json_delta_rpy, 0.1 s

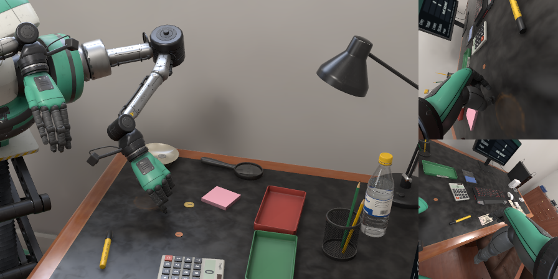R 469 45 274, 0 0 -100, 100 0 0, 96, tips 15 -12 123, 21 106 124, 4 106 125, -13 107 122, -28 104 102. L 494 304 19, 6 41 -91, -99 13 -1, 8, tips 16 -32 125, 16 -66 126, 6 -44 65, -10 -42 57, -22 -41 52. Camera 1802 -447 986, -73 50 -46, 55 84 4

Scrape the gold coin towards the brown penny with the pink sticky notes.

{"left": {"position": {"x": -0.9, "y": 0.2, "z": 8.3}, "grip": 0.62, "thumb": {"thumb_x": -1.1, "thumb_y": 2.8, "thumb_z": -0.2}, "index": {"index_x": -0.1, "index_y": -1.1, "index_z": 0.1}, "middle": {"middle_x": 0.0, "middle_y": 0.4, "middle_z": -1.9}}}
